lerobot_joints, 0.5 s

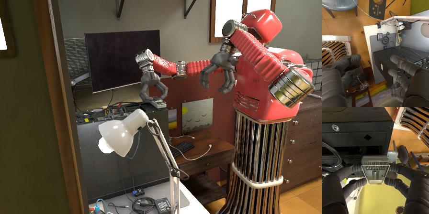R joints 83 18 -59 68 -83 93 40, 594 -11 410, -9 53 -84, -99 -17 0, 40, tips 19 -28 131, 18 28 130, -18 27 131, -18 -27 131. L joints 96 49 -54 128 -84 115 78, 400 211 508, 34 0 -94, 94 0 34, 64, tips 18 40 141, 18 -40 141, -18 -40 141, -18 40 141. Torso joints 483. Camera 841 1113 758, -22 -92 -31, -97 24 -3
{"right_j1.pos": 83.2, "right_j2.pos": 17.8, "right_j3.pos": -58.6, "right_j4.pos": 67.6, "right_j5.pos": -83.1, "right_j6.pos": 92.7, "right_j7.pos": 39.8, "right_grip.pos": 32, "right_thumb_x.pos": 19.3, "right_thumb_y.pos": -27.6, "right_thumb_z.pos": 130.5, "right_index_x.pos": 18.4, "right_index_y.pos": 28.3, "right_index_z.pos": 130.2, "right_middle_x.pos": -18.4, "right_middle_y.pos": 27.2, "right_middle_z.pos": 130.5, "right_ring_x.pos": -18.4, "right_ring_y.pos": -27.2, "right_ring_z.pos": 130.7, "left_j1.pos": 96.0, "left_j2.pos": 48.7, "left_j3.pos": -54.2, "left_j4.pos": 128.4, "left_j5.pos": -83.6, "left_j6.pos": 115.1, "left_j7.pos": 77.8, "left_grip.pos": 51, "left_thumb_x.pos": 18.4, "left_thumb_y.pos": 40.2, "left_thumb_z.pos": 141.0, "left_index_x.pos": 18.4, "left_index_y.pos": -40.0, "left_index_z.pos": 140.9, "left_middle_x.pos": -18.4, "left_middle_y.pos": -40.0, "left_middle_z.pos": 140.9, "left_ring_x.pos": -18.4, "left_ring_y.pos": 40.0, "left_ring_z.pos": 140.9, "t1.pos": 483.2}

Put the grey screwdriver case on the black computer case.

{"right_j1.pos": 82.9, "right_j2.pos": 17.9, "right_j3.pos": -58.6, "right_j4.pos": 67.9, "right_j5.pos": -83.3, "right_j6.pos": 92.3, "right_j7.pos": 39.9, "right_grip.pos": 20, "right_thumb_x.pos": 18.4, "right_thumb_y.pos": -11.7, "right_thumb_z.pos": 123.5, "right_index_x.pos": 22.4, "right_index_y.pos": 5.3, "right_index_z.pos": 120.2, "right_middle_x.pos": -15.4, "right_middle_y.pos": 1.2, "right_middle_z.pos": 116.5, "right_ring_x.pos": -15.4, "right_ring_y.pos": -1.2, "right_ring_z.pos": 115.7, "left_j1.pos": 96.0, "left_j2.pos": 48.7, "left_j3.pos": -54.1, "left_j4.pos": 128.4, "left_j5.pos": -83.6, "left_j6.pos": 115.1, "left_j7.pos": 77.8, "left_grip.pos": 51, "left_thumb_x.pos": 18.4, "left_thumb_y.pos": 40.2, "left_thumb_z.pos": 140.9, "left_index_x.pos": 18.4, "left_index_y.pos": -40.2, "left_index_z.pos": 141.1, "left_middle_x.pos": -18.4, "left_middle_y.pos": -40.2, "left_middle_z.pos": 141.1, "left_ring_x.pos": -18.4, "left_ring_y.pos": 40.2, "left_ring_z.pos": 141.1, "t1.pos": 483.2}
